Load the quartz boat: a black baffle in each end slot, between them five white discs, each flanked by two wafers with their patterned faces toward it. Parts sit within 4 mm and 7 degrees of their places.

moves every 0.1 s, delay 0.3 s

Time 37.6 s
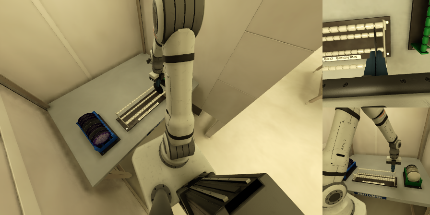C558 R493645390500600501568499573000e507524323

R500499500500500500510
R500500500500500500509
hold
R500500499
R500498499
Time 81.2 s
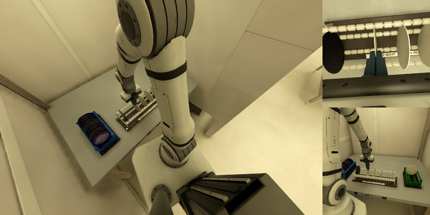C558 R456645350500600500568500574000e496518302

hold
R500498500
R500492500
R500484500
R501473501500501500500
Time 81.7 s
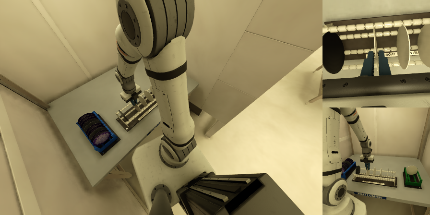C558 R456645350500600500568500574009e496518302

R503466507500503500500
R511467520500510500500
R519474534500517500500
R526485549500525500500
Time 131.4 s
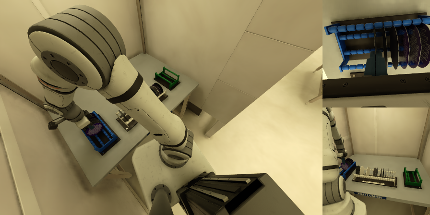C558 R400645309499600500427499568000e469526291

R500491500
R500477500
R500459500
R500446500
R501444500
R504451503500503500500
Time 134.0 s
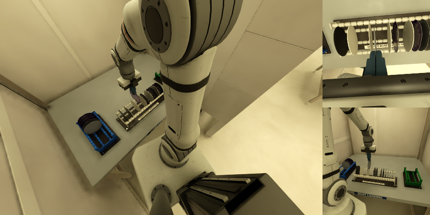C558 R459628354500600500568500573000e504515295

R500510500
R500504500
hold
hold
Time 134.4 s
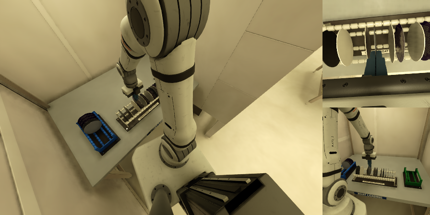C558 R459640354500600500568500574000e500517300

hold
hold
R500502500
R500504500
R500506499
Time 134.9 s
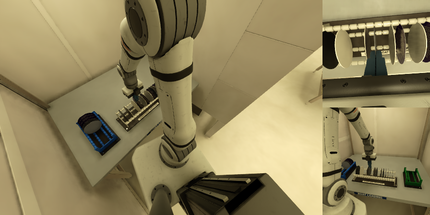C558 R459640354500600501568500574000e500517301

R500506499
R500506500
R500506500
R500506500
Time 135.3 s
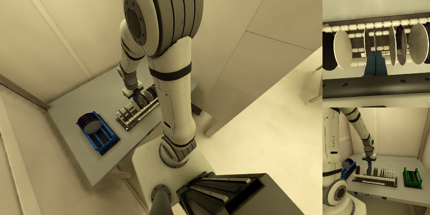C558 R459642354500600501568500574000e499517302

R500506500
hold
hold
R500500500
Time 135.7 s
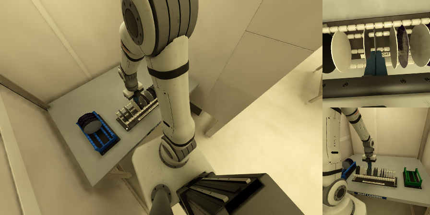C558 R459645354500600501568500574000e497518303

hold
R500500500500500500510
R500500500500500500509
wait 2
R500499500
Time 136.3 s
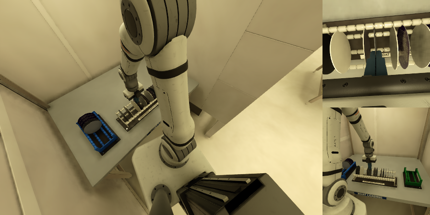C558 R459645354500600500568500574000e497518304

R500493500
R500486500
R499475499500499500500
R497467498500498500500
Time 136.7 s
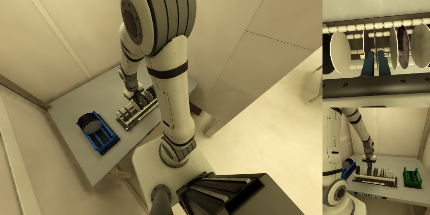C558 R459644354500600500568500574008e498518303

R488466492500492500500
R478472485500484500500
R467483478500476500500
R461491474500471500500
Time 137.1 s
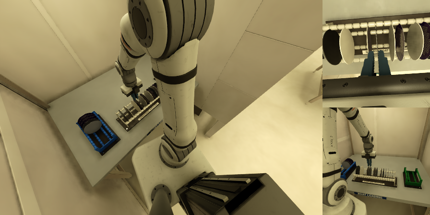C558 R457633353500600501564500577008e502516296

R458497471499469500500
R457500471499468500500
R456501471500468501500
R456500471500469501500
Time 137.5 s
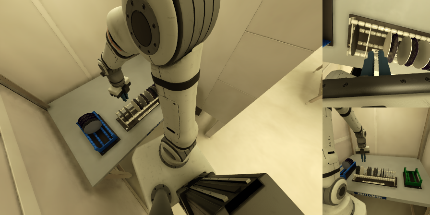C558 R442627343500600501531499595008e500515293

R456500470500469500500
R457500471499468500500
R457501471499468501500
R457501471499469501500
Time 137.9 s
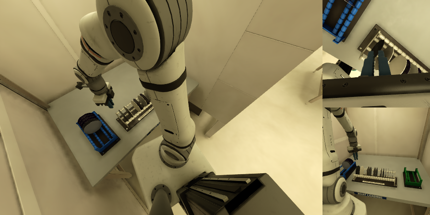C558 R424628331500600501487499599008e492517293

R457503471500469501500
R459507473500471501500
R469516479500477501500
R479524486500484500500
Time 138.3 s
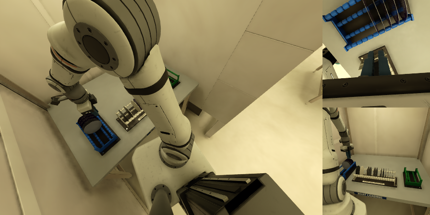C558 R407628319500600501445499584008e481520292

R490528493500492500500
R496529497
R500524500
R501518501
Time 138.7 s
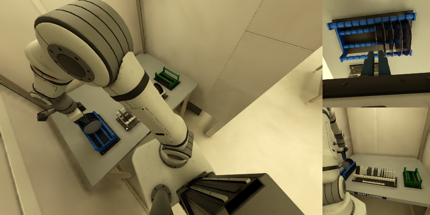C558 R397637312500600501426499568008e471525291

R500511501
R500506500
hold
hold
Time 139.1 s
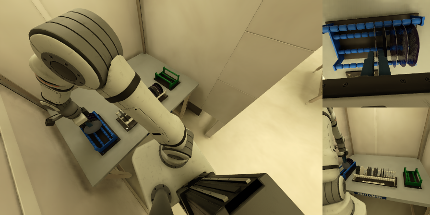C558 R397645312499600501426499568008e467527293

hold
R500499500500500500492
hold
hold
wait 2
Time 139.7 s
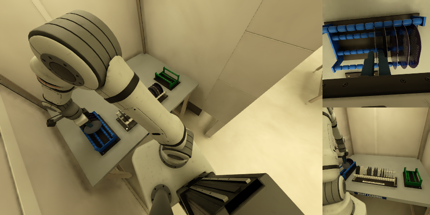C558 R397645312499600501427499568006e466528293

hold
R500497500
R500491500
R500477500
R500459500
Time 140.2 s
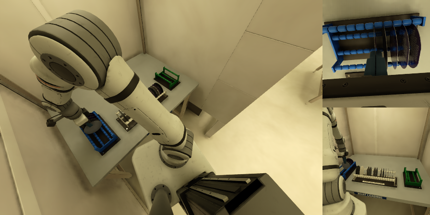C558 R397645312499600501427499568000e467527293

R500446500
R501444500
R504450503499502500500
R512461509499507500500
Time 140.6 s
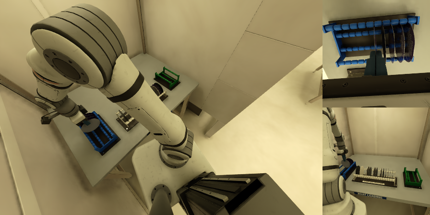C558 R397633312499600501427499568000e474523291

R524473518500514500500
R537484527500522499500
R546492534500527499500
R550497537500530500500
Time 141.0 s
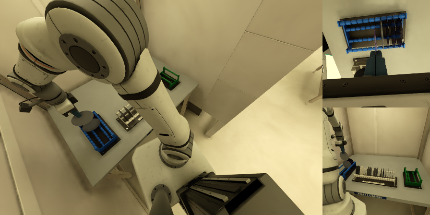C558 R400615315499600500431499572000e484519289

R551499538500530500500
R551500538500530499500
R551501538500531499500
R551501538501531499500
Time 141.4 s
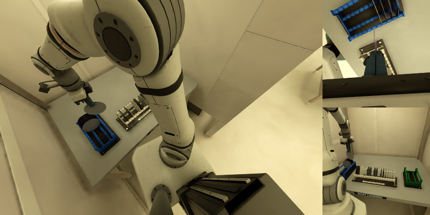C558 R418612328499600500463499593000e497516289

R551500538501531499500
R551500538501530499500
R551500539500530499500
R551501539500530500500
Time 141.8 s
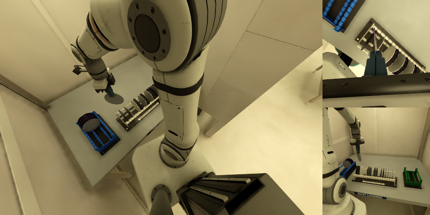C558 R439612344499600500505500600000e505514289

R549506537500529500500
R545515534501527499500
R536526527501521499500
R522538517501513499500
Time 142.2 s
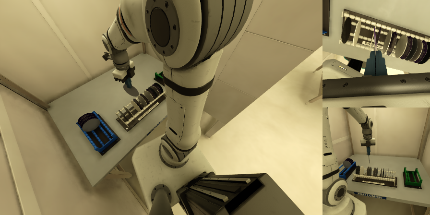C558 R460612359499600500546501589000e509514290

R510544508500506499500
R503545502500502499500
R500539501
R500530500
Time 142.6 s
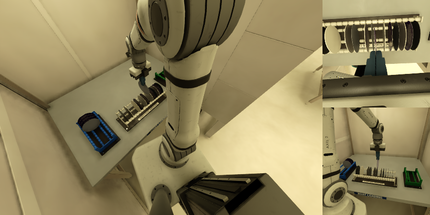C558 R473624368499600501567500574000e507516299

R500520499
R500511500
R500504500
R500501500
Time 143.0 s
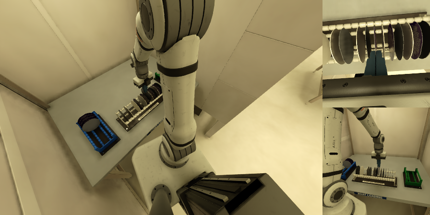C558 R473638369500600500568500574000e503518306

hold
hold
R500501500
R500503500500499500500
R500505499
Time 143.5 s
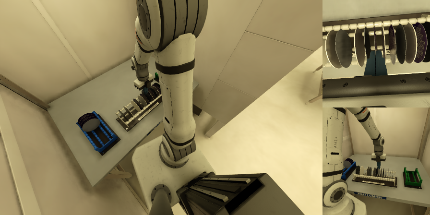C558 R473640369500600501568500574000e503518307

R500506499
R500506500
R500506501
R500506500
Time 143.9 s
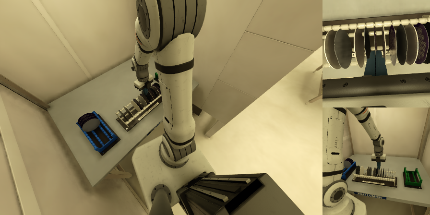C558 R473642368500600501567500574000e502519308

R500505500
R500504500
R500502500
R500501500
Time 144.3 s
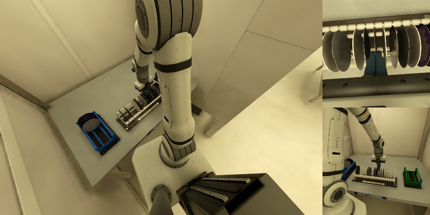C558 R473644369500600501567500574000e501519310

hold
hold
R500500500500500500510
R500500500500500500509
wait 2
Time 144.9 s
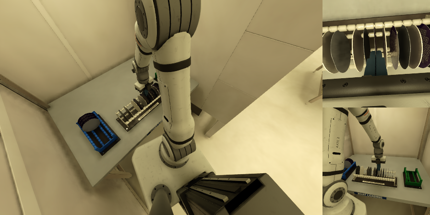C558 R473645369500600501567500574000e501519310

hold
hold
R500497500
R500490500
R500480500
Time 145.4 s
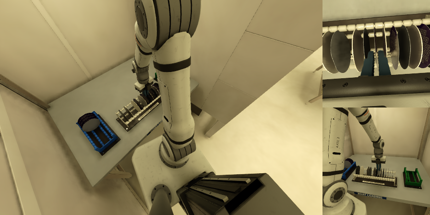C558 R473645369500600501567500574008e501519310

R498469499500499500500
R491466494500495500500
R479469485500487500500
R465478476500480500500
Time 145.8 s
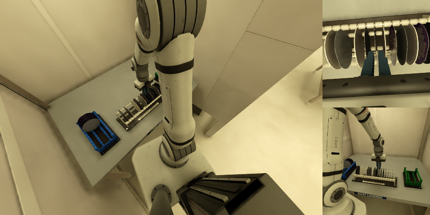C558 R473638369500600501567500575008e503518305

R454487469500474500500
R447494465500470500500
R444498463499468500500
R444500463499468500500
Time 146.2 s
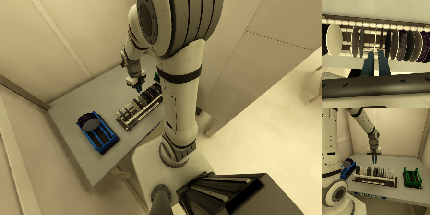C558 R460628360500600501546499589008e503516297

R444501463499469501500
R444501463500469501500
R444501462500468501500
R443501462499468501500
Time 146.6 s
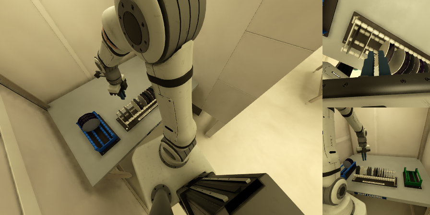C558 R437627345500600501504499600008e496517295

R443501463499468501500
R444502464500469501500
R446506464500469500500
R452512468499473500500
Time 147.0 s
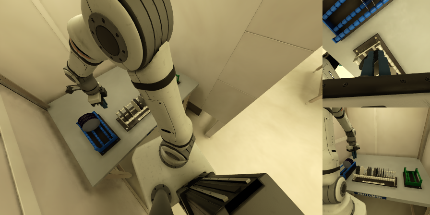C558 R414628330500600501460499592008e485519294

R464521477499480501500
R479528487499488501500
R491530494500495501500
R497527498
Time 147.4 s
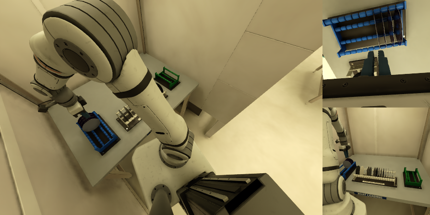C558 R396632317500600501429500571008e472525293

R500522500
R501515501
R500508501
R500503500
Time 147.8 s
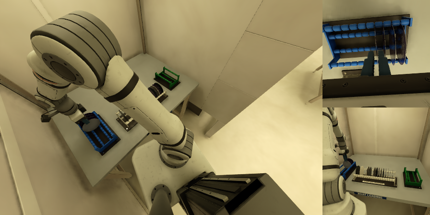C558 R393643316499600501426499568008e465529294

hold
hold
hold
R501500500500500500492
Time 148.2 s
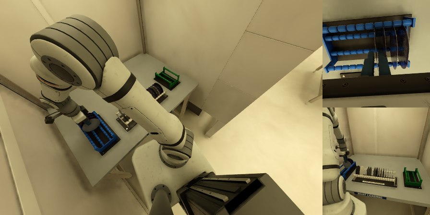C558 R393645316499600501426499568008e464529294

hold
hold
hold
hold
hold
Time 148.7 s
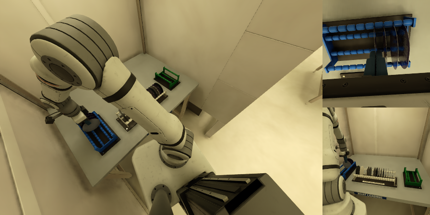C558 R393645316499600501426499568000e464529294

R500497500
R500490500
R500477500
R500459500
R500446500
R500443500
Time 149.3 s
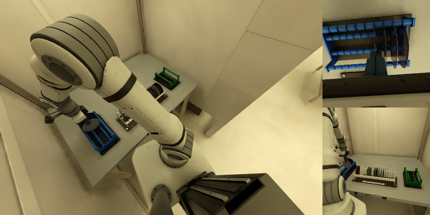C558 R393643316499600501426499568000e466528294

R504450503500503500500
R512461508500508500500
R526473515500516499500
R539484523500525499500
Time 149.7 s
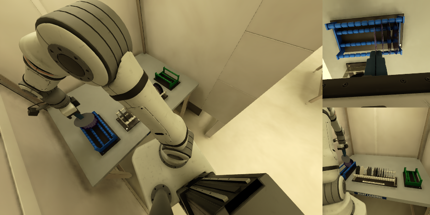C558 R393622316499600501427499568000e475523291

R548492529500532500500
R553497532500535500500
R554499533500535500500
R554500533500535499500
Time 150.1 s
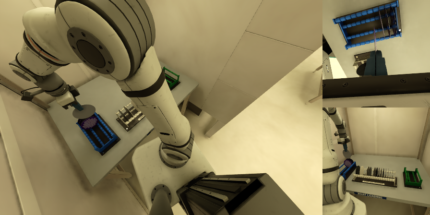C558 R405612323499600501447499585000e488518291

R554500533500535499500
R554500533500535499500
R554501533500535499500
R554501533500535499500
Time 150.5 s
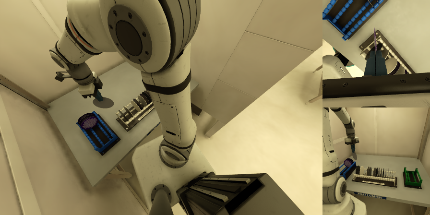C558 R427612336499600500494499600000e500515290

R552506532500534499500
R547514529501531500500
R537526523501524499500
R522537514501515499500
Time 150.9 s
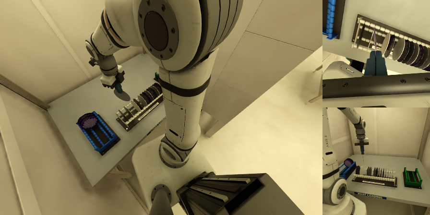C558 R449612350499600500542500591000e508514288

R510544507500507499500
R503544502
R501538500
R500530500
